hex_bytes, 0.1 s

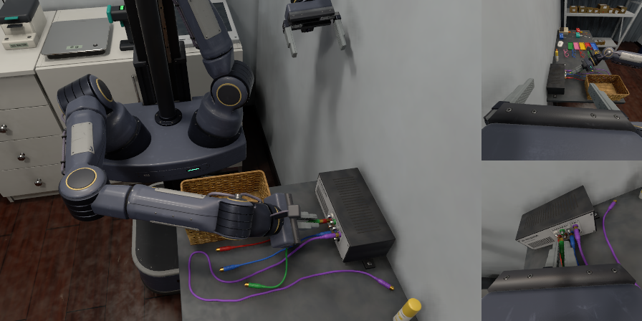R 165 709 462, 80 52 31, 14 34 -93, 10. L 187 448 788, 18 44 -88, -98 7 -16, 110. Camera 1571, 0 73 68, 100 0 0

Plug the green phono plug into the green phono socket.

7EF80D8398007FB7ECFFF800800800800800800000
